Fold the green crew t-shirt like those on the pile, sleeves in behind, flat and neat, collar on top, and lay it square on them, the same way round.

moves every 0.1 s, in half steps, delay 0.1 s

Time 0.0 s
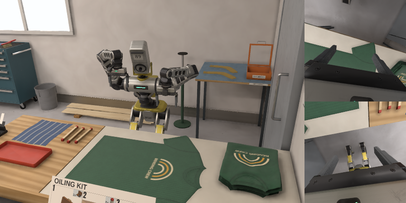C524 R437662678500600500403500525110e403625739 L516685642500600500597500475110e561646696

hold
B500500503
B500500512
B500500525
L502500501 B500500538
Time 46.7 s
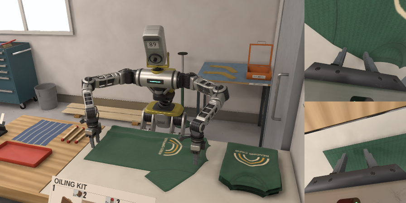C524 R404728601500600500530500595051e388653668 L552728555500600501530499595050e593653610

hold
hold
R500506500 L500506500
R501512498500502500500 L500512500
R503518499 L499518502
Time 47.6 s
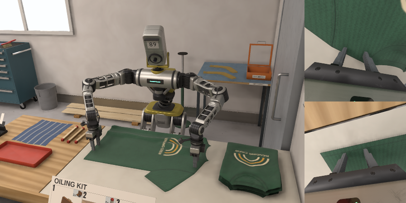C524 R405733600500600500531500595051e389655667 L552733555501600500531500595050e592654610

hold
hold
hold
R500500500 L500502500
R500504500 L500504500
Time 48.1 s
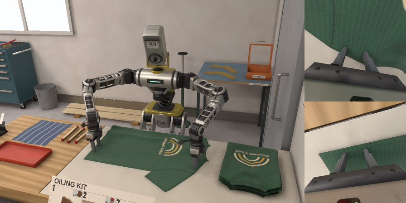C524 R405734600500600500531500595051e389656667 L552734555500600500531500595050e592655610

R500508500 L500508500
R500508500 L500508500
R500508500 L501508498
R499508502 L501508498
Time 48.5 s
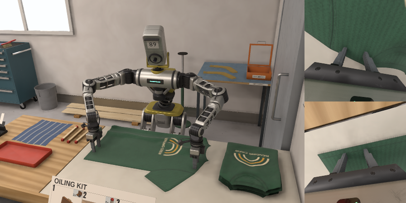C524 R405735600500600499531500595051e389656667 L552735555500600500531500595050e592655610

L500510500
R500508500
hold
L500508500
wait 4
R499508502500500500494 L500508500499500502494
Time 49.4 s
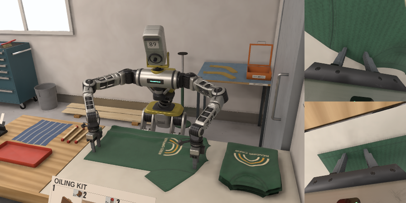C524 R405735600500600499531500595051e389656667 L552735555500600500531500595050e592656610

hold
hold
R500508500502500501497
hold
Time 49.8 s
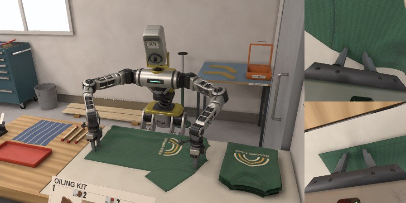C524 R405735600500600499531501595042e389656667 L552735555500600499531501595044e592656610

hold
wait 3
R500508500500500500503
L501510498
hold
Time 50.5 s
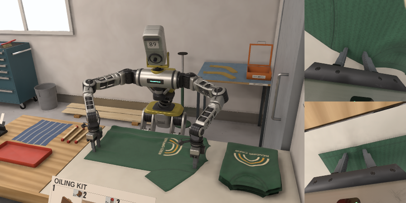C524 R405735600500600499530501595045e389656666 L552735555500600499531501595044e592656610

R499508502500500500497 L500508500
hold
hold
hold
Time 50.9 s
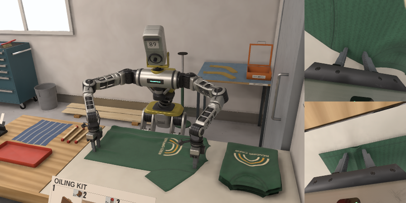C524 R405735600500600499530501595042e389656667 L552735555500600500531501595044e592656610

hold
R498510499
R498510499502500501496 L501510498500500500494
hold
R499510502 L500508500
L500508500500500500497
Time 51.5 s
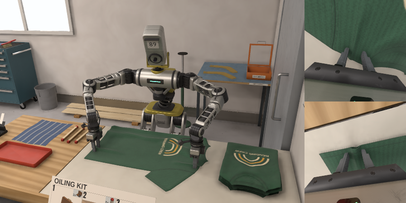C524 R405735600500600500530500595038e389657666 L552735555500600500531500595039e592656610

R499508502
hold
R499508502500500500494 L500510500500500500496
hold
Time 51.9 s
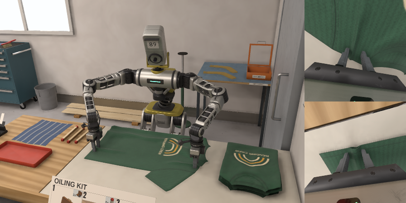C524 R405735600500600500530501595038e389656666 L552735555500600500531500595032e592656610

hold
hold
R498508499502500501494 L500508500500500500494
hold
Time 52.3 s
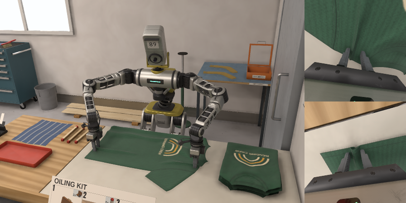C524 R405735600500600499530501595026e389656667 L552735555500600500531500595026e592656610

L503510499500500500497
R499510502
hold
R497508501
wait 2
L502510501501500498503
hold
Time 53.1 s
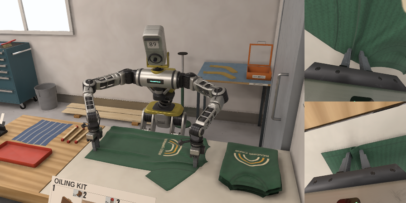C524 R405735600500600500530501595027e389656666 L552735555499600500531501595024e592656610

hold
L502508501500500500497
hold
L503510499
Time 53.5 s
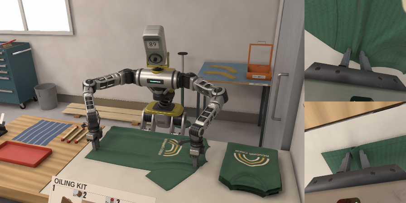C524 R405735600500600500530500595027e389656666 L552735555500600500531500595026e592656610

L501510498
hold
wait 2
L502510501500498500503
hold
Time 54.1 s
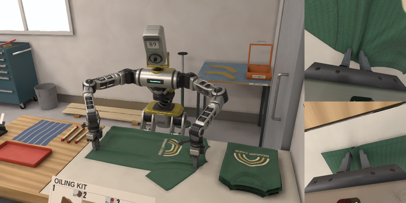C524 R405735600500600500530501595027e389656666 L552735555500600500531500595024e592656610

hold
L502508501500500500497
hold
hold
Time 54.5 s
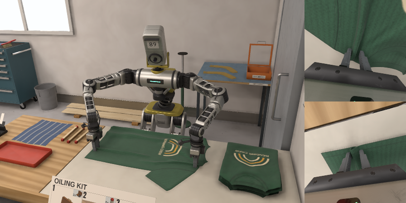C524 R405735600500600500530500595027e389656666 L552735555499600500530501595024e592656610

L501510498
hold
hold
L502508501501500498503
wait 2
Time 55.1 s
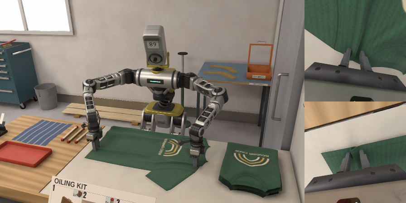C524 R405735600500600500530500595027e389656666 L552735555500600500530500595027e592656610

L500508500500500500497
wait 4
L502510501
hold
hold
L502508501
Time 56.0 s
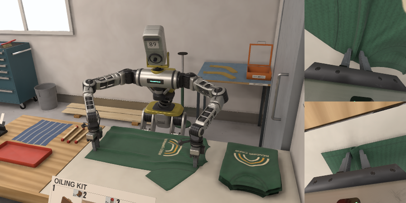C524 R405735600500600500530500595027e389656666 L552735555500600500530501595024e592656610

hold
R499510502 L500508500500500500503
hold
R497508501 L502510501500500500497
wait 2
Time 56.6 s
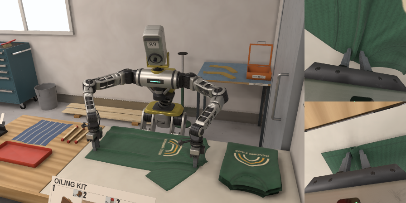C524 R405735600500600500530501595027e389656666 L552735555500600499530501595024e592656610

L502508501
hold
R499510502
L501508498501500498503
hold
R497508501501500498494 L502508501500500500493
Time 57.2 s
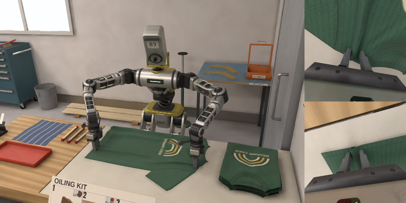C524 R405735600500600500530501595027e389656666 L552735555500600499531500595027e592656610

hold
R497510501500500500497
hold
R499510502502500501496 L502508501501500498494
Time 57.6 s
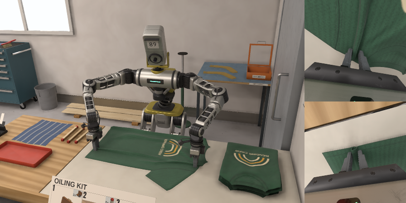C524 R405735600500600499530501595018e389657667 L552735555500600499530501595020e592656610

hold
L500510500500500500497
hold
R499510502500500500493 L500508500500500500494
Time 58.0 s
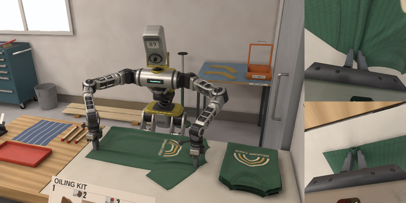C524 R405735600500600499530501595015e389657667 L552735555500600499530501595012e592656610

R499510502500500500493 L500508500501500498494
L503510499
hold
hold
hold
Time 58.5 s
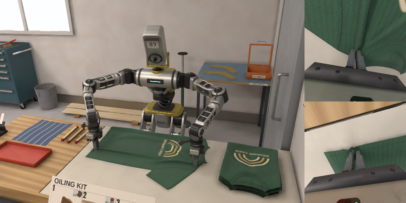C524 R405735600500600499530501595008e389657667 L552735555500600499531501595005e592656610

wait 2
L502508501500500500500
hold
R497508501 L501510498
hold
R498510499502502501500
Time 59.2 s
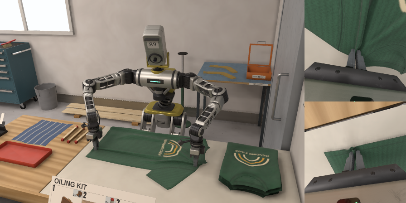C524 R405735600500600499530501595008e389657667 L552735555500600499531501595005e592656610

L502510501
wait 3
R497508501
hold
hold
L502508501
hold
hold
L502510501
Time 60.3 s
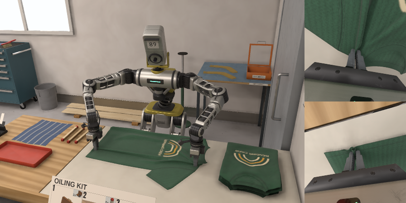C524 R405735600500600499531501595008e389657667 L552735555500600499531501595005e592656610

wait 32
R499506502 L502506501
R499502502 L502502501
R499494504 L503494503
R498488506 L503488503
R500480506500498500495 L503480505502500501500
R501474504 L503474505
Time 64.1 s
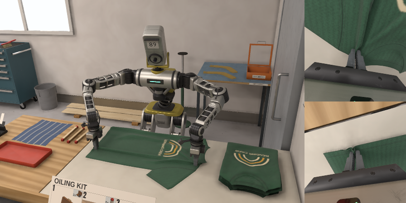C524 R405734601500600500531500595006e388656667 L552734555500600499531501595005e593655610

R502470507502500501500 L504470508
R501468509 L503468509
R503462511 L505464510
R504458514 L505460512
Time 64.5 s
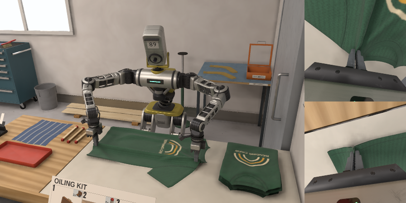C524 R406728602500600500530500595004e387653669 L553728557500600500531500595005e595653612

R503456516 L506456514
R503456516 L507454517
R505454518 L507454517
R505454518 L507454517
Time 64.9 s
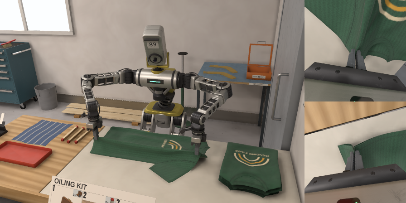C524 R406718606500600500530500595004e385649673 L554718560500600500531500595005e599649615

R507454519 L507456519503500499500
R506456521 L508456521
R505458523 L507456523
R505460525 L507458523
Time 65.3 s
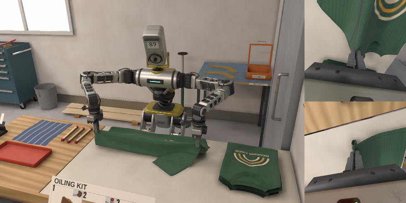C524 R408708610500600500530500595004e384645677 L555709564500600501531499595005e603647618

R507460525e496478520 L509460524e519484519
R508460526 L508462526
R510460528 L510462528
R509462530 L510462528
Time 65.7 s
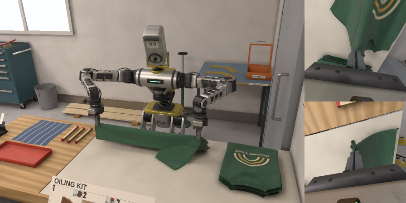C524 R409700615500600500531500595004e382641682 L557700569500600501531499595005e607644621

R509462532 L511462531
R510464533 L512462533
R510466535 L512464535
R512466535 L512466535
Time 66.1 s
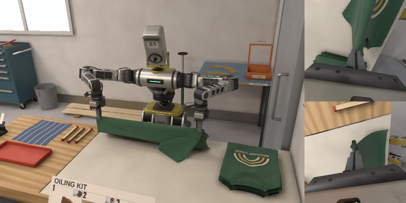C524 R411692622500600500530500595004e381639687 L559691576500600501531499595005e611643626

R512468535 L512468535
R511470537 L512470535
R511472537 L511474537
R511474537 L513474538
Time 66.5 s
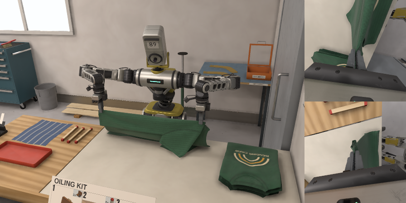C524 R414685630500600500530500595004e379638693 L562685584500600501531499595005e615643631

R512476540 L513476538
R512478540 L512478540
R512478540 L514478542
R514480542 L514478542
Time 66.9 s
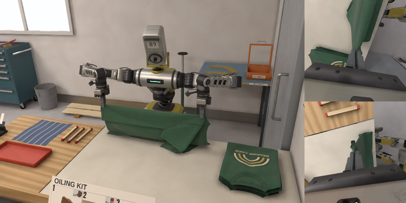C524 R416679638500600500530500595004e378638698 L564679592500600501531499595005e618645635

R514480542e498496527 L514480540
R512482540e498496527 L512484540
R511486537e499498523 L511486537
R510488533 L510488533
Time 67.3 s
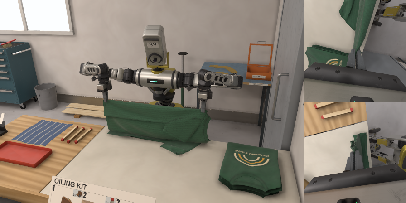C524 R419675647500600500530500595004e378637703 L567675601500600501531499595005e621647640

R509490530 L510490528
R508492526 L508492526
R506494521 L508494521
R505496518 L507496517
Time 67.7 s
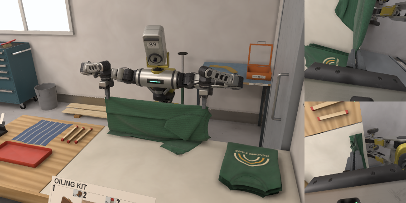C524 R421673653500600500531500595004e378638707 L569673607500600501531499595005e623649644

R504496514 L504496514
R503498509 L503498509
L501500504
hold
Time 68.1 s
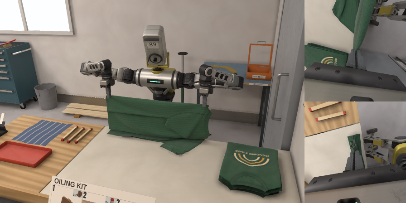C524 R422672657500600500531500595004e378638709 L570672610500600501531499595005e624650645

hold
hold
hold
hold
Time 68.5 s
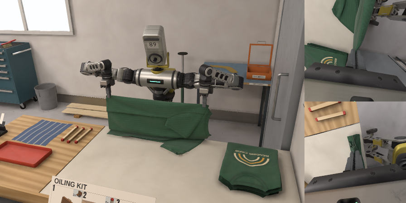C524 R422672657500600501531500595004e377638709 L570672611500600501531499595005e624650645

hold
hold
hold
hold
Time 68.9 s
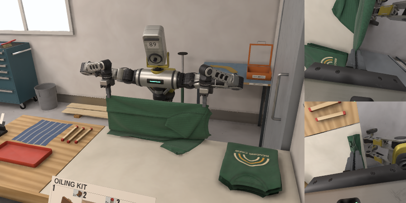C524 R422672657500600501530500595004e377638709 L570672611500600501531499595005e624650645

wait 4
R500502500 L500502500
R501506498 L501506498
R499510497 L499510496498500499500
R497512495 L499512496
R498516493 L497516495
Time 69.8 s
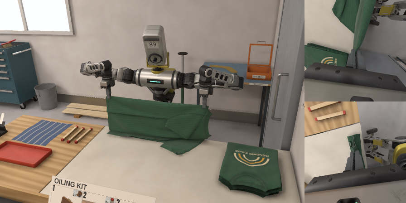C524 R422674656500600501530499595004e377638709 L570674610500600500531500595005e624650646

R497518491500498500500 L497518491
R495518488 L496518486
R495518484 L497518484498498499500
R494520479 L494520479
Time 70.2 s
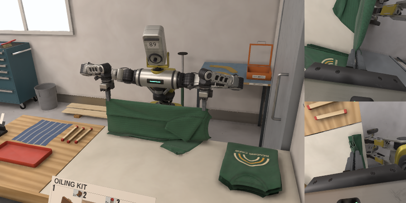C524 R421678654500600501530499595004e377639708 L569678608500600500530500595005e624651645

R492522474 L492520474e494490494
R491522470 L489522469e495488490
R490524467 L490524467e492486487
R491528470500500500500 L491528470502500501500
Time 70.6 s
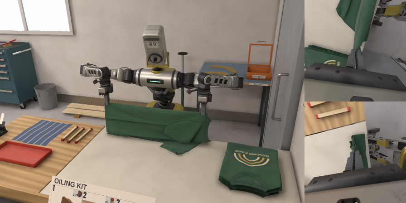C524 R420682648500600501530499595004e377640705 L567682602501600499530500595005e623649643

R490528474503500499500 L492528472504500499500
R491530476504500499500 L493532475504500499500
R491532476504500499500 L493532477503500499500
R493534477504500499500 L492534479504500499500
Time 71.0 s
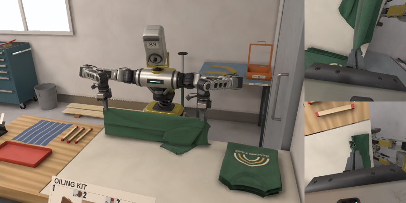C524 R418689642501600503530497595004e377641701 L566689596501600502530497595005e621647640

R493534477504500499500 L493534477504500499500
R493534477503500499500 L493534477504500499500
R493534477503500497500 L493534477503500497500
R491534476505500497500e506498475 L491532476503500497500
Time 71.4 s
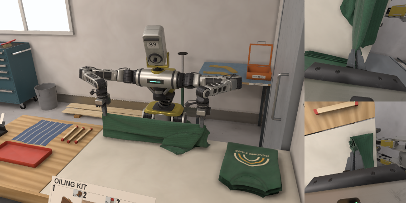C524 R416696637502600506530493595004e378642696 L564696591502600506530494595005e618645635

R492532474504500499500e506496475 L492532474504500499500
R491530476504500499500e507502473 L493532475504500499500
R493532477504500499500e504512476 L493532475504500499500
R492532474504500499500e507508471 L492530474504500499500
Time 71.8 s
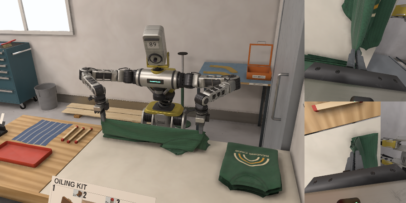C524 R415703632503599510530489595004e379643691 L563703586503599510530490595005e614644630

R492532474505500497500e507510473 L492530474505500497500
R492528474505500497500e510508470 L492530474505500497500
R490528474504500499500e509508471 L490528474504500499500
R490528472504500499500 L490528472503500499500
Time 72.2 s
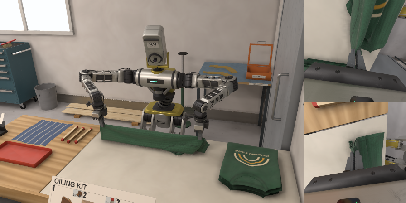C524 R413710626504599514529485594004e381645684 L561710580505599514529486595005e609644624

R491526470 L491526470503500499500
R491526470503500499500 L491526470504500499500
R491524470504500499500 L491526468504500499500
R490526467504500499500 L490524467503500499500
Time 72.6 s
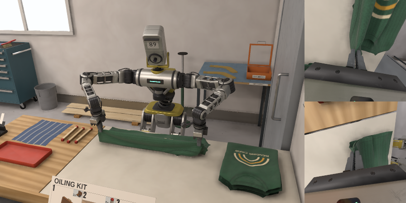C524 R411716620505598517529482594004e383647678 L559716574505598517529482594005e603645618

R490524467504500499500 L490524467503500499500
R489524469 L490524467503502499500
R489524469503500499500 L491524468503500499500
R490524467503500499500 L489524469503500499500
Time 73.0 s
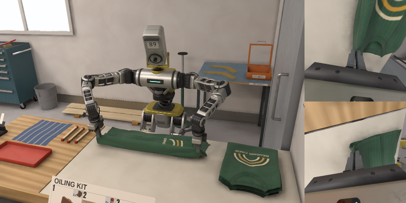C524 R409721613506598520529479593004e387650671 L556721567506598519530480593005e595647612

R490524467503500499500 L489524469503500499500
R491522470502500501500 L491522470503500499500
R492520474502500501500 L492520472
R491518476 L492518474
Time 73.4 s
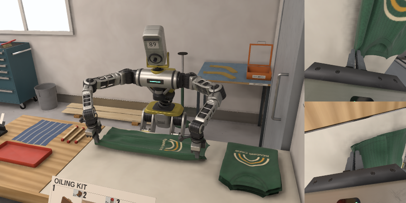C524 R407726606507597522529477593004e391654664 L554726560507597522529477593005e587650608

R492516479 L493516477500500500500
R493514481502500501500 L493514481
R495512484 L495512484
R496510486 L496510486501500498500
